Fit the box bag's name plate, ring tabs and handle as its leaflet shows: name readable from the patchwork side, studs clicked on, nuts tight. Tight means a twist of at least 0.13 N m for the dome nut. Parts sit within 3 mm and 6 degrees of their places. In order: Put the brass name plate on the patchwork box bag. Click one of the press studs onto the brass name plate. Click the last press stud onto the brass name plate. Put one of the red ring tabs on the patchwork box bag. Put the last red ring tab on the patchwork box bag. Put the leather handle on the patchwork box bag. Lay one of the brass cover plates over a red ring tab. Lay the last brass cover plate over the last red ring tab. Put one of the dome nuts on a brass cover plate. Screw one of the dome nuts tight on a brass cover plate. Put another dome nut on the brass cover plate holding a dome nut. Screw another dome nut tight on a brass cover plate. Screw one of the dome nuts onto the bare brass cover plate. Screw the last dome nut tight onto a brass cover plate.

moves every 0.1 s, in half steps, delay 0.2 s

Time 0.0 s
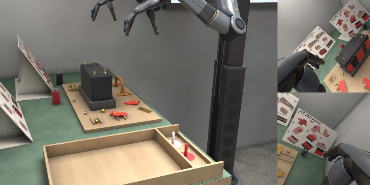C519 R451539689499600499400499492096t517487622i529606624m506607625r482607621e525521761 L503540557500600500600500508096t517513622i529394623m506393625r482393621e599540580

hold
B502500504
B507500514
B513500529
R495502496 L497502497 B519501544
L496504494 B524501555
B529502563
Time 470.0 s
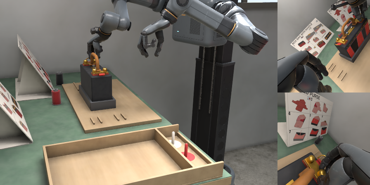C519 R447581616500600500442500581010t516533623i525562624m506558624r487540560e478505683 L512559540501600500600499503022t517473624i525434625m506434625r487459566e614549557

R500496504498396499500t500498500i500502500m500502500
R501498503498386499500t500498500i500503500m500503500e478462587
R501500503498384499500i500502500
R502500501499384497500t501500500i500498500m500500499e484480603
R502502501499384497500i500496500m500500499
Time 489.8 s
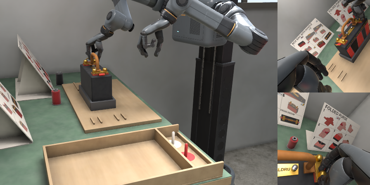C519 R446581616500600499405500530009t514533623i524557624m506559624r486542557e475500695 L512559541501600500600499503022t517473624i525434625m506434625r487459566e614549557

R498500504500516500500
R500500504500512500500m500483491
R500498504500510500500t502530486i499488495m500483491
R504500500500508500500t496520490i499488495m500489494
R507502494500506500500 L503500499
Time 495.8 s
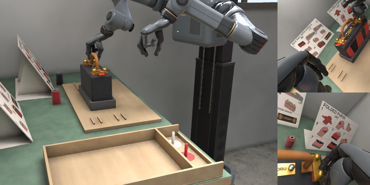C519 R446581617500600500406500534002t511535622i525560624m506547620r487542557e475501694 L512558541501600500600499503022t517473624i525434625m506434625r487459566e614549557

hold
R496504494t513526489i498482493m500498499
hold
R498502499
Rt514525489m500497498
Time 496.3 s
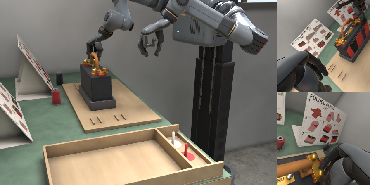C519 R447581617500600500415500552001t512535622i525561624m506545619r486543557e476502689 L512558541501600500600499503022t517473624i525434625m506434625r487459566e614549557

hold
R497502497
hold
R497502501500500500500
hold
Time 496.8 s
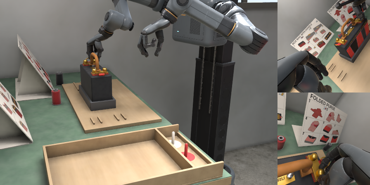C519 R447581617500600500415500552002t516535622i525562625m506544618r486543557e476502689 L512558541501600500600499503022t517473624i525434625m506434625r487459566e614549557

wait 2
Rt507519494i499484494m500499500
Rt502507498i499494498m500500501
Rt500499500i500501500m500501500
Rm500502500
Rt500499499i500502500m500503500
Rt501499500i500503500m500504501
Rt501496500i501507500m500511503r500499501
Rt501494501i501507500m500517505r500499505
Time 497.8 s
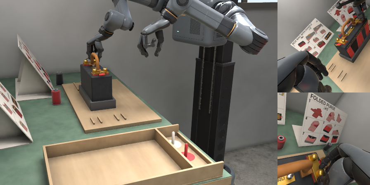C519 R447581617500600500414500552006t516531622i525563625m506544617r486543557e476502690 L512558541501600500600499503022t517473624i525434625m506434625r487459566e614549557

Rt500494501i501506500m500522506r500497507
Rt500498501i500502500m500524506r500498507
Rt500501500i500499500m500510503r500499505
R499494497t500502500i500496500m500501501r500500503
R497492497500494500500i500495500m500499501
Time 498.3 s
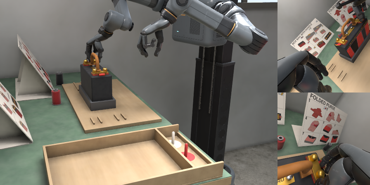C519 R447581617500600500415500552028t517525623i526571625m506568623r487540564e476502690 L512559540501600500600499503022t517473624i525434625m506434625r487459566e614549557

R496496498500460500500i500495500m500498501r500500501
R497500501500424500500i500498500m500499500 L500500500
R501500503498406499500m500499500e487484582
R502502505498402499500
R503502503498402499500i500501500
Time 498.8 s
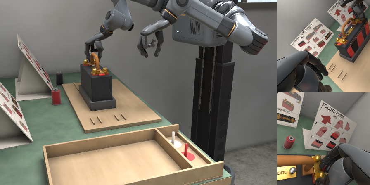C519 R446580616500600501403500525023t517527623i525566625m506567625r487540566e474501696 L512559540501600500600499503022t517473624i525434625m506434625r487459566e614549557

R502502501498408499500e497500575
R502500501498442499500
hold
hold
hold
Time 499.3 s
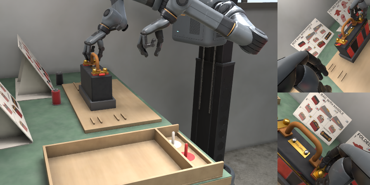C519 R446580617499600501415500448023t517527623i525567625m506566625r487540566e473499715 L512558541501600500600499503022t517473624i525434625m506434625r487459566e614549557

hold
hold
hold
R504498502
hold
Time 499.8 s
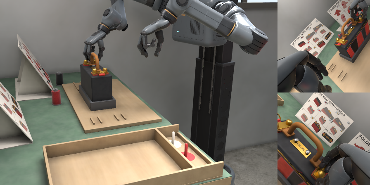C519 R446580617500600500415500447023t517527623i525567625m506566625r487540566e473499716 L512558541501600500600499503022t517473624i525434625m506434625r487459566e614549557

R502498501
hold
hold
R499504497t500501500i500498500m500499500
R500508496498498499500t500507499i500495499m500496499r500500499
R500508496t500504500i499494500m500495500r500500501
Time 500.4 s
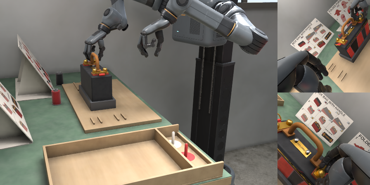C519 R446580617500600500415500447023t517527623i525567625m506566625r487540566e473499716 L512558540501600500600499503022t517473624i525434625m506434625r487459566e614549557

Rt500504500i500495500m500496500
Rt500497500i500496500m500496500r500500501
Rt500498500i500501500m500495500
hold
Rm500495500
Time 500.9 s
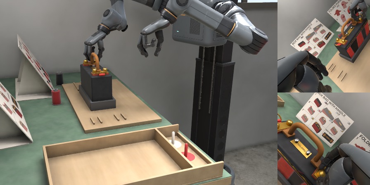C519 R446581616500600499416499446015t517529623i525562625m506560624r487540567e472500716 L512558541501600500600499503022t517473624i525434625m506434625r487459566e614549557

Rt501508498i500495499m500497498r500500499
Rt502520494i499489497m500492496r500500497
Rt503530488i499483494m500487492
Rt503529488r500500497
R502502501t504529488i499484494m500486493r500500497
R502502501503504499500r500500497
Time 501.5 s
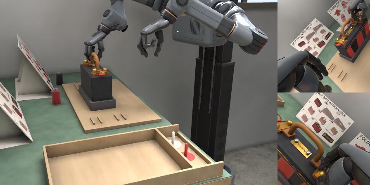C519 R446581616500600499416499446010t517532623i525560624m506557624r487540565e472500716 L512558541501600500600499503022t517473624i525434625m506434625r487459566e614549557

R500502500503522499500r500500497
R500502500501540498500m500485492r500500497
R500502500500550500500
R500502500502552501500r500501497e503496455
R500502500503550499500
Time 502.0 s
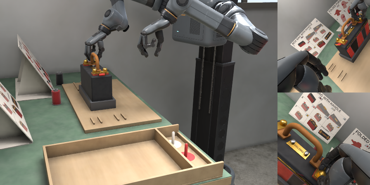C519 R446581616500600499408500460010t515532623i525559624m506558624r487540560e472500713 L512558540501600500600499503022t517473624i525434625m506434625r487459566e614549557

R501502498503550499500
R500502500500552500500t511529488r500501499
R498502499500552500500e508502453
R498502499502552501500
R498502499502548501500t514529488r500501499
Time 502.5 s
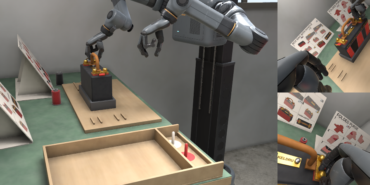C519 R446581616500600499400500507008t510533622i524558624m506557624r487541557e473501701 L512558540501600500600499503022t517473624i525434625m506434625r487459566e614549557

R500502500501530498500
hold
Ri499489495
hold
Rt501528488i499491496m500485493
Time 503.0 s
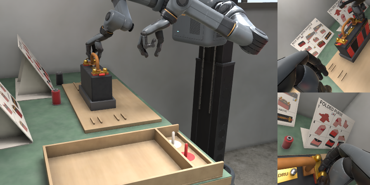C519 R446581616500600500408500538009t515532623i524556624m506559624r486543556e475502693 L512559540501600500600499503022t517473624i525434625m506434625r487459566e614549557

R501500503500506500500
R499500502500520500500t498526488m500486493
R498500504500534500500
R500500504500540500500
R499500506499542502500e509508471
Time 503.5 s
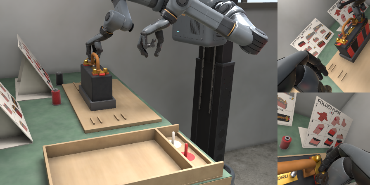C519 R446581616500600500411500545006t522535623i524555623m506558624r486543556e475503691 L512559540501600500600499503022t517473624i525434625m506434625r487459566e614549557

R499500506499542502500
R499500506500542500500t499524489i499492497m500483493
R499502506500542500500
R499502506500538500500t502526488i500496499m500482492
R499502506500528500500
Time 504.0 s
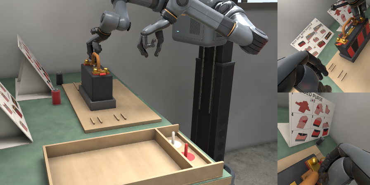C519 R446581616500600500434500575002t520536622i524549620m506560624r486543556e478506683 L512559540501600500600499503022t517473624i525434625m506434625r487459566e614549557

R501500503500486500500t505528487i500501500
Rt506528487i500498499
hold
hold
hold
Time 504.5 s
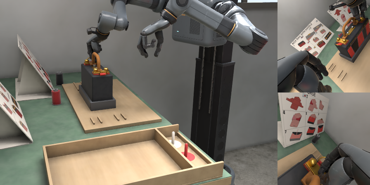C519 R446581616500600501440500580002t518535622i524546620m506560625r486543556e478507681 L512559540501600500600499503022t517473624i525434625m506434625r487459566e614549557

hold
Rt506528487
hold
hold
hold
R501498503500500500500
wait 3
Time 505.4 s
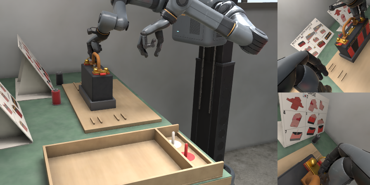C519 R446581616501600501440499580001t518535622i524546620m506560625r486543556e478507681 L512559540501600500600499503022t517473624i525434625m506434625r487459566e614549557

Rt504519493i500498499m500487495
Rt501505499i500499500m500497499
Rt500499500i500501500m500501500
Rt500498500i500502500m500502500
Rt500498499i500504500
Rm500502500
Rt499495500i501511503m500505500r500499502
Rt498495501i501517504m500505499r500498506
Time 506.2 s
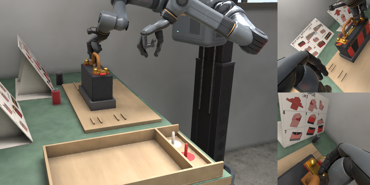C519 R446581616500600501440499580007t519532623i524548620m506563625r486543556e478507681 L512559540501600500600499503022t517473624i525434625m506434625r487459566e614549557

Ri502521505m500502499r500497507
R500502500t499499501i502517504r500498506
R497490503499498502500t500497500i501509501m500503500r500500505
R487460509497490501500t500491500i501507500m500509500
R472430523498476499500t500486500i501509499m500514500
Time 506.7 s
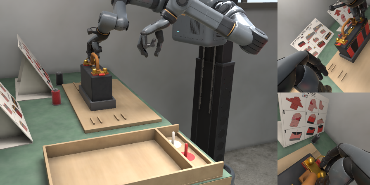C519 R446581616500600501440499580025t517527624i526571625m506567624r487540564e478507681 L512558541501600500600499503022t517473624i525434625m506434625r487459566e614549557

R456412539500456500500r500500501
R443408553500440500500e489446602
R434412562498436499500t500497500i500502500e494454616
R429424564498440499500e498472616
R426448567500452500500e501490599
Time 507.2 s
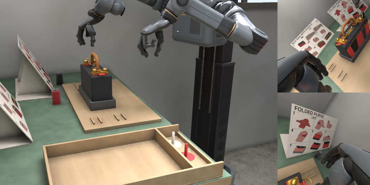C519 R435560626500600500415500552051t517514624i527581624m506581625r487540566e475497698 L512558540501600500600499503022t517473624i525434625m506434625r487459566e614549557

R433472560500470500500e503500572
R461490533500486500500
R490498508
hold
hold
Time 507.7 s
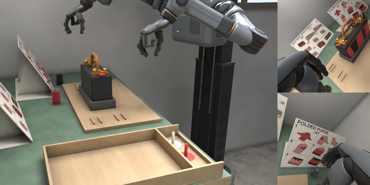C519 R419550640500600500403500523052t517513624i527581624m506581625r487540566e475493720 L512558541501600500600499503022t517473624i525434625m506434625r487459566e614549557

hold
R499500502
hold
hold
hold
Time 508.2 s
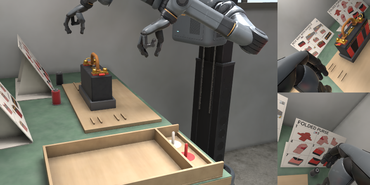C519 R420550639500600500403500523052t517513624i527581624m506581625r487540566e475493720 L512558541501600500600499503022t517473624i525434625m506434625r487459566e614549557

hold
hold
hold
hold
hold
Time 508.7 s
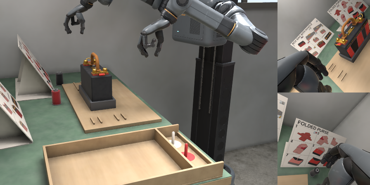C519 R420550639500600500403500524052t517513624i527581624m506581625r487540566e475493720 L512558540501600500600499503022t517473624i525434625m506434625r487459566e614549557

hold
hold
hold
hold
hold
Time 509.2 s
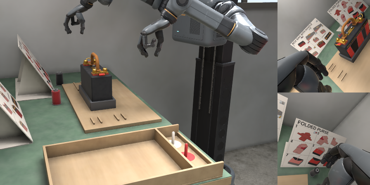C519 R420550639500600500403500524052t517513624i527581624m506581625r487540566e475493720 L512558540501600500600499503022t517473624i525434625m506434625r487459566e614549557

done
